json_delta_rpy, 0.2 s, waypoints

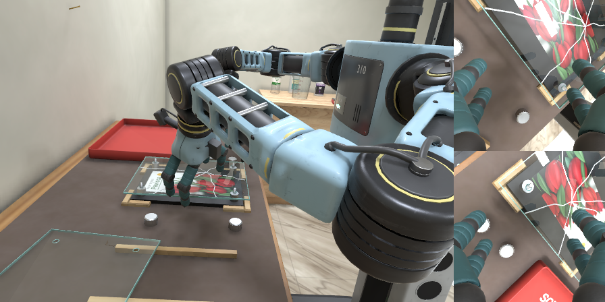R 389 -122 850, 0 43 -90, 58 73 35, 89, tips 18 -53 131, 19 53 131, -19 53 131, -19 -53 131. L 441 113 849, 0 -43 -90, -58 -74 35, 89, tips 19 53 131, 19 -53 131, -19 -53 131, -19 53 131. Base. Camera 409 670 1118, -4 -94 -35, -100 2 7

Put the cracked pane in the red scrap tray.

{"right": {"position": {"x": 7.4, "y": 4.5, "z": 2.9}, "rotation": {"roll": 2.7, "pitch": 13.6, "yaw": -24.3}, "thumb": {"thumb_x": 0.0, "thumb_y": -0.1, "thumb_z": -0.1}, "index": {"index_x": 0.0, "index_y": 0.3, "index_z": 0.0}, "middle": {"middle_x": 0.0, "middle_y": 0.4, "middle_z": -0.1}, "ring": {"ring_x": 0.0, "ring_y": -0.4, "ring_z": -0.1}}, "left": {"position": {"x": -16.9, "y": -5.1, "z": 2.6}, "rotation": {"roll": -2.5, "pitch": -13.8, "yaw": -24.6}, "thumb": {"thumb_x": 0.0, "thumb_y": 0.2, "thumb_z": 0.0}, "index": {"index_x": 0.0, "index_y": -0.3, "index_z": 0.0}, "middle": {"middle_x": 0.0, "middle_y": -0.3, "middle_z": 0.3}, "ring": {"ring_x": 0.0, "ring_y": 0.5, "ring_z": 0.4}}, "base": {"forward": -0.1, "left": 0.1, "turn_left": 0.0}}
